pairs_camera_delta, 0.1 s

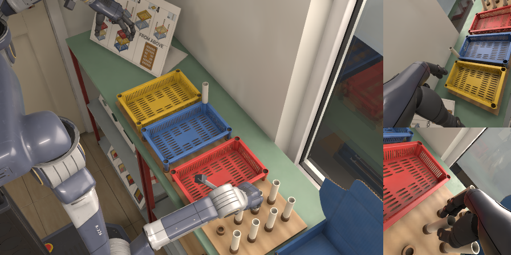R 145 235 1225, 0 63 78, 66 -59 47, 19, tips 15 28 124, 23 62 126, 6 62 126, -10 40 66, -21 39 59. L -261 -313 1390, 1 63 78, -99 -11 10, 96, tips 15 12 123, 24 -105 124, 6 -106 125, -10 -40 66, -21 -39 60. Base. Camera 1215, 0 -63 -78

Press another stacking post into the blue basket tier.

R: position x=+0 y=+2 z=+2 rotation rx=+0.0 ry=+0.1 rz=+0.0 grip=-17 thumb thumb_x=+0 thumb_y=+5 thumb_z=+0 index index_x=+0 index_y=-6 index_z=+0 middle middle_x=+0 middle_y=-6 middle_z=+0 ring ring_x=+0 ring_y=+0 ring_z=+0 little little_x=+1 little_y=+0 little_z=+0 | L: position x=+0 y=+0 z=+0 thumb thumb_x=+0 thumb_y=+0 thumb_z=+0 index index_x=+0 index_y=+0 index_z=+0 middle middle_x=+0 middle_y=+0 middle_z=+0 ring ring_x=+0 ring_y=+0 ring_z=+0 little little_x=+0 little_y=+0 little_z=+0 | base forward=+0 left=+0 turn_left=+0.0
